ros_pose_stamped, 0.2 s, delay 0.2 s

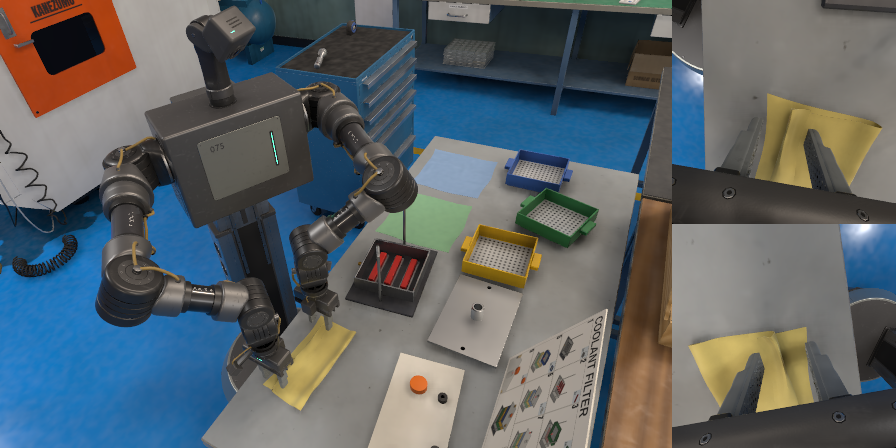R 471 -155 26, 0 0 -100, -90 -44 0, 44. L 384 21 25, 0 0 -100, 90 44 0, 44. Base. Camera 1153 -276 1041, -69 34 -64, 51 86 -9
right_pose: {position: {x: 0.4709, y: -0.1554, z: 0.0262}, orientation: {x: -0.848, y: 0.530, z: -0.001, w: 0.001}}
right_gripper: {position: 0.0439}
left_pose: {position: {x: 0.3845, y: 0.0214, z: 0.0253}, orientation: {x: -0.531, y: -0.847, z: 0.001, w: 0.001}}
left_gripper: {position: 0.0438}
base: {forward: 0.0000, left: 0.0000, turn_left: 0.000}

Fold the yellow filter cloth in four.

right_pose: {position: {x: 0.4827, y: -0.1492, z: 0.0230}, orientation: {x: -0.848, y: 0.530, z: -0.001, w: 0.001}}
left_pose: {position: {x: 0.3962, y: 0.0274, z: 0.0222}, orientation: {x: -0.531, y: -0.847, z: 0.002, w: 0.001}}
